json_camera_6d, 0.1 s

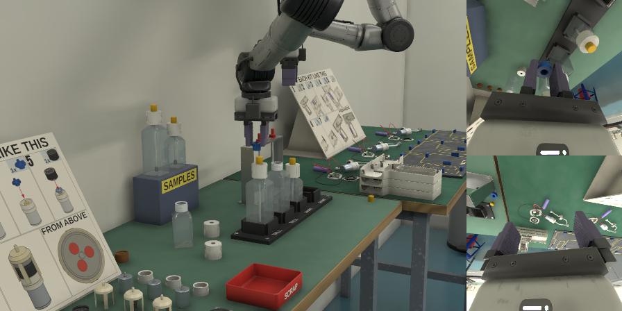R 171 -228 1946, 2 98 21, 15 -21 97, 94. L 55 -36 1536, 2 98 21, 97 3 -23, 24. Base. Camera 479, -2 -98 -21
{"right": {"position": [0.171, -0.228, 1.946], "rotation": [-0.988, -0.014, 0.153, 0.152, -0.213, 0.965], "gripper": 0.094}, "left": {"position": [0.055, -0.036, 1.536], "rotation": [0.235, -0.208, 0.950, 0.972, 0.035, -0.233], "gripper": 0.024}, "base": [0.000, 0.000, 0.000]}

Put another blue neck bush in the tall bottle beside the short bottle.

{"right": {"position": [0.171, -0.228, 1.946], "rotation": [-0.988, -0.015, 0.152, 0.152, -0.214, 0.965], "gripper": 0.094}, "left": {"position": [0.089, -0.025, 1.491], "rotation": [0.235, -0.207, 0.949, 0.972, 0.033, -0.234], "gripper": 0.017}, "base": [0.000, 0.000, 0.000]}
